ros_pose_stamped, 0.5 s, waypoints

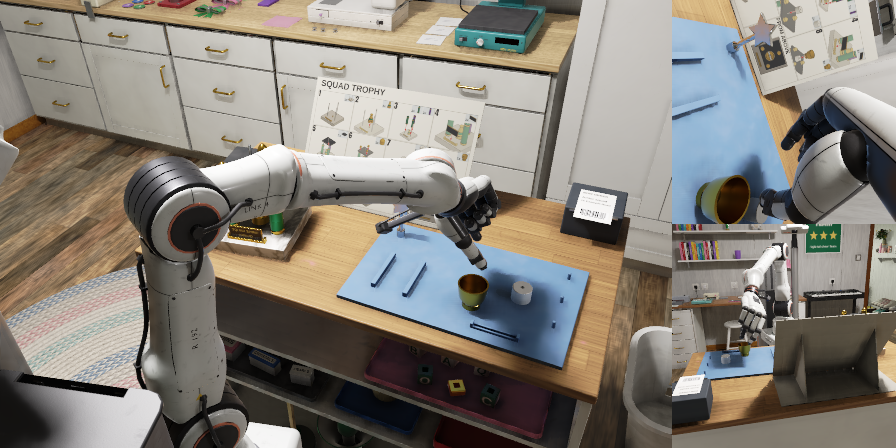R 520 -394 895, 6 -49 -87, 99 11 0, 40, tips 21 24 176, 21 109 178, 9 62 105, -14 57 94, -31 56 85. Base. Camera -438 -347 1650, 78 19 -59, 20 -98 -5
pose: {position: {x: 0.5198, y: -0.3944, z: 0.8949}, orientation: {x: 0.644, y: 0.722, z: -0.169, w: 0.189}}
gripper: {position: 0.0399}
thumb: {thumb_x: 0.0214, thumb_y: 0.0241, thumb_z: 0.1763}
index: {index_x: 0.0215, index_y: 0.1087, index_z: 0.1778}
middle: {middle_x: 0.0088, middle_y: 0.0618, middle_z: 0.1053}
ring: {ring_x: -0.0140, ring_y: 0.0573, ring_z: 0.0936}
little: {little_x: -0.0306, little_y: 0.0556, little_z: 0.0847}
base: {forward: 0.0000, left: 0.0000, turn_left: 0.000}

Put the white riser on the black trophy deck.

pose: {position: {x: 0.4974, y: -0.4872, z: 0.8497}, orientation: {x: 0.564, y: 0.772, z: -0.173, w: 0.235}}
thumb: {thumb_x: 0.0214, thumb_y: 0.0239, thumb_z: 0.1763}
index: {index_x: 0.0217, index_y: 0.1086, index_z: 0.1776}
middle: {middle_x: 0.0088, middle_y: 0.0618, middle_z: 0.1055}
ring: {ring_x: -0.0140, ring_y: 0.0575, ring_z: 0.0935}
little: {little_x: -0.0303, little_y: 0.0557, little_z: 0.0848}
